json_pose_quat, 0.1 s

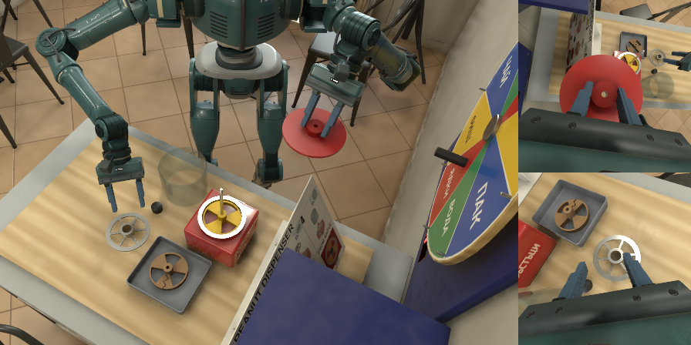R 539 -308 105, 61 12 -78, 19 -98 0, 60. L 522 146 402, 45 -34 -83, -60 -80 0, 39. Base. Camera 1078 -46 1037, -56 8 -82, 5 100 6
{"right": {"position": [0.539, -0.308, 0.105], "rotation": [0.031, -0.939, -0.091, -0.329], "gripper": 0.060}, "left": {"position": [0.522, 0.146, 0.402], "rotation": [0.094, 0.907, -0.302, 0.279], "gripper": 0.039}, "base": [0.000, 0.000, 0.000]}

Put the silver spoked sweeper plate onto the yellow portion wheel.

{"right": {"position": [0.545, -0.326, 0.082], "rotation": [0.026, -0.940, -0.084, -0.331]}, "left": {"position": [0.522, 0.146, 0.403], "gripper": 0.030}}
